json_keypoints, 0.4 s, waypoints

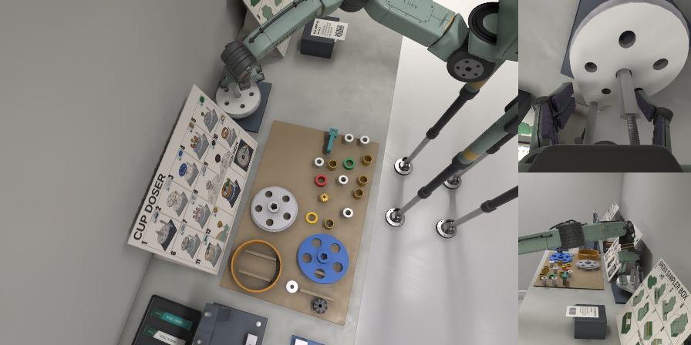R 849 140 84, 21 -38 -90, 83 56 -4, 97. Base. Camera 537 753 961, 17 -35 -92, -95 -29 -7
{"arm": {"points": [824.2, 185.0, 191.9, 800.3, 107.1, 86.1, 897.7, 172.3, 81.1]}, "base": [0.0, 0.0, 0.000]}

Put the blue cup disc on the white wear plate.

{"arm": {"points": [804.5, 208.0, 269.6, 780.3, 129.8, 164.1, 878.0, 194.5, 159.0]}, "base": [0.1, -0.2, 0.000]}
